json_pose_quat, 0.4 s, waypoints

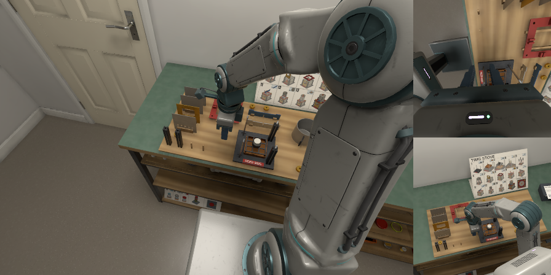R 414 182 165, 0 -1 -100, 100 -5 0, 34. Camera -5 164 709, 57 11 -81, 19 -98 0
{"arm": {"position": [0.414, 0.182, 0.165], "rotation": [0.000, 0.723, 0.691, -0.003], "gripper": 0.034}}

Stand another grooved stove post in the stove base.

{"arm": {"position": [0.421, 0.339, 0.154], "rotation": [0.000, 0.720, 0.694, 0.001]}}
